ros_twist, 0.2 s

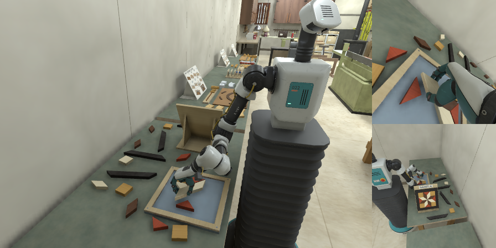R 303 -433 64, 0 0 -100, -7 -100 0, 36, tips 15 22 124, 23 72 126, 7 73 125, -10 42 56, -22 42 51. Base. Camera 1023 -255 745, -88 -21 -43, -23 97 1

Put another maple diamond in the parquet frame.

twist: {linear: {x: -0.001, y: 0.004, z: -0.052}, angular: {x: 0.03, y: -0.03, z: -0.05}}
gripper: {position: 0.021}
thumb: {thumb_x: 0.000, thumb_y: 0.000, thumb_z: 0.000}
index: {index_x: 0.000, index_y: 0.000, index_z: 0.000}
middle: {middle_x: 0.000, middle_y: 0.000, middle_z: 0.000}
ring: {ring_x: 0.000, ring_y: 0.000, ring_z: 0.000}
little: {little_x: 0.000, little_y: 0.000, little_z: 0.000}
cmd_vel: {linear: {x: 0.000, y: 0.000}, angular: {z: 0.00}}
